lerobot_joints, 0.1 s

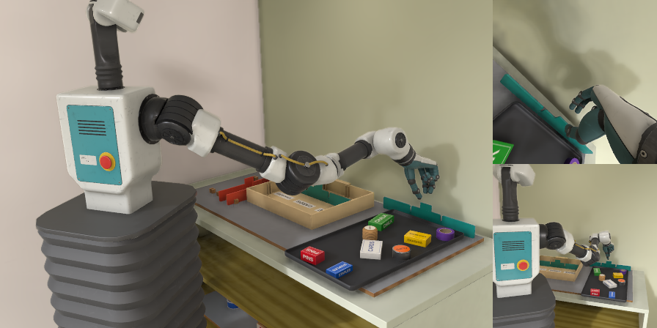R joints 36 47 54 23 -55 0, 501 -716 108, -1 -27 -96, 89 -44 11, 30, tips 15 24 124, 24 70 126, 7 69 125, -10 40 66, -21 39 60. Torso joints 429. Base. Camera -1100 -863 689, 87 40 -29, 40 -92 -6
{"j1.pos": 35.5, "j2.pos": 47.4, "j3.pos": 54.4, "j4.pos": 23.2, "j5.pos": -55.1, "j6.pos": -0.3, "grip.pos": 31, "thumb_x.pos": 15.0, "thumb_y.pos": 24.3, "thumb_z.pos": 124.1, "index_x.pos": 24.2, "index_y.pos": 69.6, "index_z.pos": 125.7, "middle_x.pos": 6.6, "middle_y.pos": 69.3, "middle_z.pos": 125.0, "ring_x.pos": -9.7, "ring_y.pos": 40.0, "ring_z.pos": 66.0, "little_x.pos": -21.0, "little_y.pos": 39.2, "little_z.pos": 59.6, "t1.pos": 428.5, "forward.pos": 0.0, "left.pos": 0.0, "turn_left.pos": 0.0}

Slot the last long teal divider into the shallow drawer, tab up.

{"j1.pos": 36.3, "j2.pos": 47.7, "j3.pos": 52.7, "j4.pos": 23.8, "j5.pos": -54.1, "j6.pos": -2.0, "grip.pos": 32, "thumb_x.pos": 15.0, "thumb_y.pos": 23.5, "thumb_z.pos": 124.1, "index_x.pos": 24.1, "index_y.pos": 69.5, "index_z.pos": 125.6, "middle_x.pos": 6.5, "middle_y.pos": 69.3, "middle_z.pos": 124.9, "ring_x.pos": -9.7, "ring_y.pos": 40.0, "ring_z.pos": 66.2, "little_x.pos": -21.6, "little_y.pos": 39.3, "little_z.pos": 59.0, "t1.pos": 428.5, "forward.pos": -0.1, "left.pos": 0.1, "turn_left.pos": 0.0}
